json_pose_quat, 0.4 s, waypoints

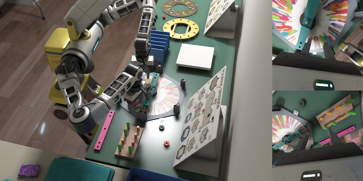R 353 -226 154, 0 0 -100, -38 -93 0, 68. L 329 45 95, 0 1 -100, -99 -14 0, 41. Base. Camera 611 -1177 1227, -18 69 -70, 98 21 -5
{"right": {"position": [0.353, -0.226, 0.154], "rotation": [0.000, 0.982, -0.191, 0.000], "gripper": 0.068}, "left": {"position": [0.329, 0.045, 0.095], "rotation": [0.004, -0.754, 0.656, 0.003], "gripper": 0.041}, "base": [0.000, 0.000, 0.000]}

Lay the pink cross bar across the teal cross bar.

{"right": {"position": [0.333, -0.251, 0.166], "rotation": [0.001, 0.981, -0.196, -0.002]}, "left": {"position": [0.314, 0.017, 0.117], "rotation": [0.004, -0.757, 0.653, 0.004]}, "base": [0.000, 0.000, 0.001]}
